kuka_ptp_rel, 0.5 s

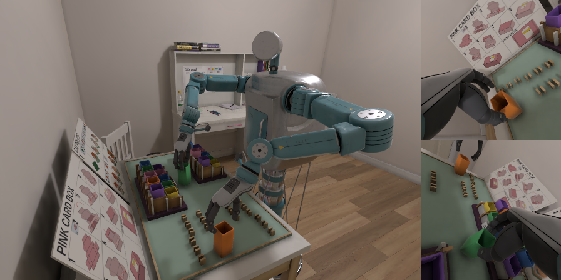R joints 103 6 -115 85 71 -35 42, 514 86 110, 0 0 -100, 63 78 0, 40, tips 15 17 124, 24 72 126, 6 71 125. L joints 95 88 -103 112 52 -52 59, 465 472 119, 0 0 -100, -95 -32 0, 63, tips 15 -8 124, 24 -86 126, 7 -86 126. Torso joints 297. Base. Camera 651 943 564, -27 -89 -37, -96 28 2

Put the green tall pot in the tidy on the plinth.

R: PTP_REL {A1 11.39, A2 12.27, A3 2.70, A4 20.64, A5 -4.80, A6 -12.36, A7 21.06}
R: GRIP(24.9)
R: SET_index({index_x -0.8, index_y -1.6, index_z -0.3})
L: PTP_REL {A1 -0.32, A2 -0.25, A3 -0.29, A4 -0.29, A5 -0.34, A6 0.40, A7 0.33}
L: GRIP(63.5)
SET_torso({t1 2.6})
